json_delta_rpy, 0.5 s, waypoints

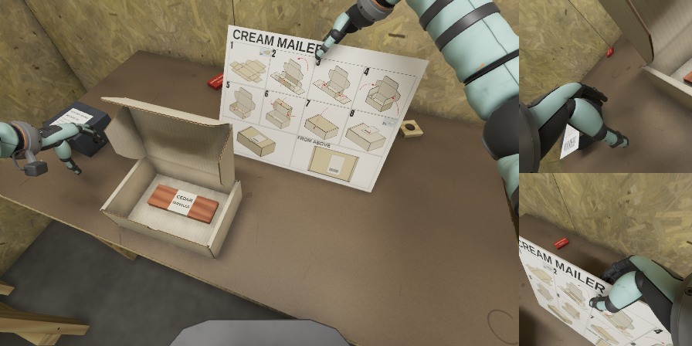R 673 -128 1024, -23 63 -75, 86 -23 -46, 34, tips 13 16 105, 19 62 105, 4 63 105. L 511 388 879, 9 -3 -100, -96 26 -10, 70, tips 13 2 105, 18 -80 106, 3 -80 106. Base. Head 0 45. Camera 166 1 1309, 57 0 -82, 0 -100 0

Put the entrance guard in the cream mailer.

{"right": {"position": {"x": 11.9, "y": -4.3, "z": 19.5}, "grip": 0.44, "thumb": {"thumb_x": -0.1, "thumb_y": -0.3, "thumb_z": 0.0}, "index": {"index_x": -1.0, "index_y": 1.2, "index_z": 0.1}, "middle": {"middle_x": -0.8, "middle_y": 0.3, "middle_z": 0.0}}, "left": {"position": {"x": -0.1, "y": -0.2, "z": 0.1}, "thumb": {"thumb_x": 0.0, "thumb_y": -0.1, "thumb_z": 0.0}, "index": {"index_x": 0.0, "index_y": -0.2, "index_z": 0.0}, "middle": {"middle_x": 0.0, "middle_y": -0.2, "middle_z": 0.0}}, "base": {"forward": -0.1, "left": 0.0, "turn_left": 0.0}}
